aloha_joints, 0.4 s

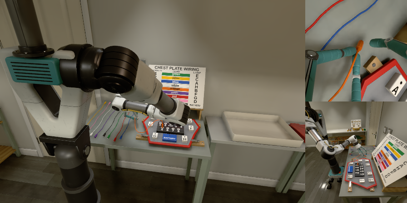R joints 40 33 -78 108 16 -82 143, 576 -100 886, 49 -8 -87, 30 -92 25, 19, tips 0 -7 200, 30 17 202, -6 4 200. Torso joints 521. Base. Camera -415 -365 1549, 88 12 -46, 14 -99 2
[0.695, 0.580, -1.364, 1.881, 0.271, -1.430, 2.502, 0.11, 0.000, -0.007, 0.200, 0.030, 0.017, 0.202, -0.006, 0.004, 0.200, 0.521, 0.000, 0.000, 0.000]

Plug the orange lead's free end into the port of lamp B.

[0.695, 0.580, -1.364, 1.881, 0.271, -1.430, 2.502, 0.07, 0.000, -0.007, 0.199, 0.020, 0.012, 0.202, -0.006, 0.003, 0.199, 0.521, 0.000, 0.000, 0.000]
